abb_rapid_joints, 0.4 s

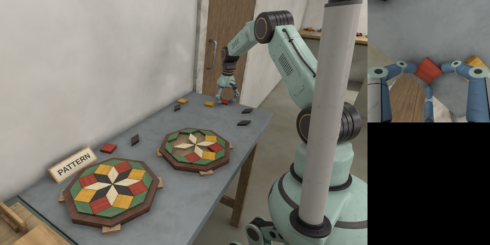R joints 27 40 76 6 55 -66, 515 -275 11, 1 0 -100, 81 58 1, 56, tips 0 -35 137, 31 18 137, -31 18 137. Torso joints 216. Base. Camera -164 699 525, 62 -61 -49, -69 -72 3
MoveAbsJ [27.3,40.0,75.5,5.7,55.1,-65.8], vmax, fine, tool0;
g_MoveTo 55.7;
Set_thumb [0.0,-35.3,136.5];
Set_index [31.1,18.2,137.3];
Set_middle [-31.3,18.1,137.3];
Set_torso [216.4];
Set_base [0.0,0.0,0.0];

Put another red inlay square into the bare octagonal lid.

MoveAbsJ [27.3,40.3,75.5,5.7,54.8,-65.8], vmax, fine, tool0;
g_MoveTo 48.7;
Set_thumb [0.0,-29.3,132.5];
Set_index [27.1,15.2,132.3];
Set_middle [-26.3,15.1,132.2];
Set_base [0.0,0.1,0.0];
